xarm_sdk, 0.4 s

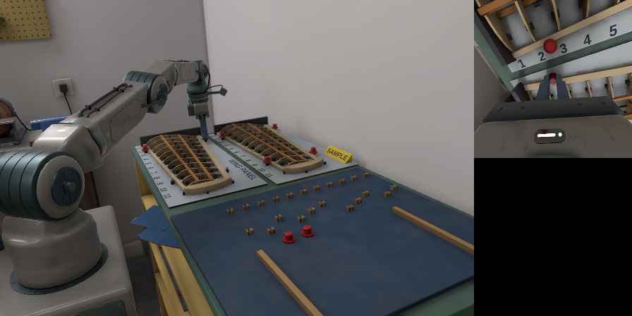R 525 561 32, 5 -1 -100, -24 -97 0, 13. Base. Camera 161 -663 387, 34 88 -34, 92 -39 -7
arm.set_servo_cartesian([525.2, 560.6, 32.2, -180.0, -2.9, -13.8])
arm.set_gripper_position(100)
base.move(0.0, 0.0, 0.0)

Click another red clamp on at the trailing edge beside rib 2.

arm.set_servo_cartesian([525.3, 560.9, 33.9, -179.9, -2.9, -13.8])
arm.set_gripper_position(0)
